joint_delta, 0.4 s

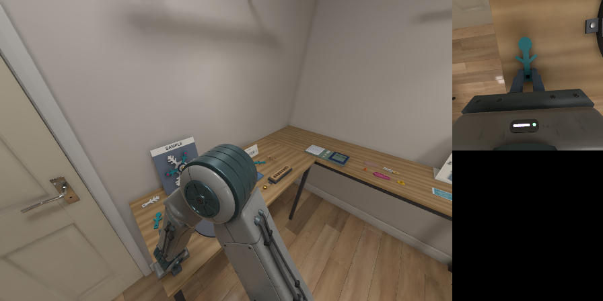R joints -47 26 14 134 -80 13 -82, 294 349 815, 25 20 -95, 62 -78 0, 17. Torso joints 467. Base. Head -1 31. Camera 13 148 1502, 86 -2 -51, -2 -100 0

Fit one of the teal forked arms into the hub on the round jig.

R524488527498557512440483 B500500500
